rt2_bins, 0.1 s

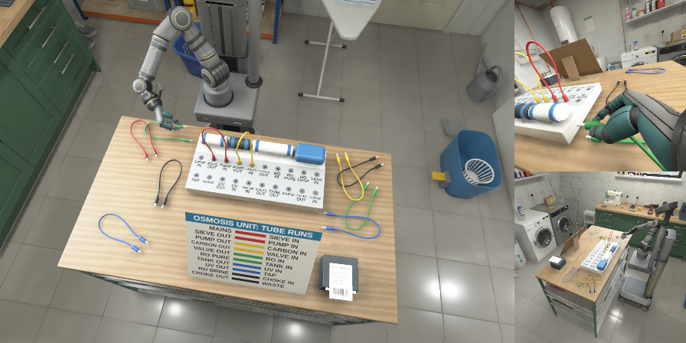R 348 -104 76, 4 86 -50, 100 -5 -1, 1, tips 10 30 104, 15 49 106, 5 38 53. Base. Camera 1069 313 1191, -45 -5 -89, -14 99 2

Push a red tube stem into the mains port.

0 136 115 125 137 129 123 255 128 128 128 128 128 128 128 128 128 128 128 128
